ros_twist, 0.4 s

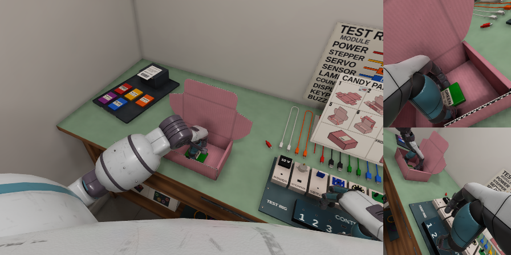R 599 -90 965, 17 13 -98, 58 79 21, 60, tips 21 18 153, 30 98 155, 5 98 154. L 603 387 823, 0 -1 -100, -97 -26 0, 49, tips 21 -23 153, 30 -92 155, 6 -92 154. Base. Camera 167 28 1558, 51 46 -72, 68 -74 1

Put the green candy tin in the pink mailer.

right_twist: {linear: {x: 0.000, y: 0.000, z: 0.000}, angular: {x: 0.00, y: 0.00, z: 0.00}}
right_gripper: {position: 0.060}
right_thumb: {thumb_x: 0.000, thumb_y: 0.000, thumb_z: 0.000}
right_index: {index_x: 0.000, index_y: 0.000, index_z: 0.000}
right_middle: {middle_x: 0.000, middle_y: 0.000, middle_z: 0.000}
left_twist: {linear: {x: -0.001, y: -0.001, z: -0.001}, angular: {x: 0.00, y: 0.00, z: -0.02}}
left_gripper: {position: 0.051}
left_thumb: {thumb_x: -0.002, thumb_y: 0.044, thumb_z: 0.007}
left_index: {index_x: 0.000, index_y: -0.025, index_z: 0.006}
left_middle: {middle_x: 0.000, middle_y: -0.016, middle_z: 0.003}
cmd_vel: {linear: {x: 0.000, y: 0.000}, angular: {z: 0.000}}
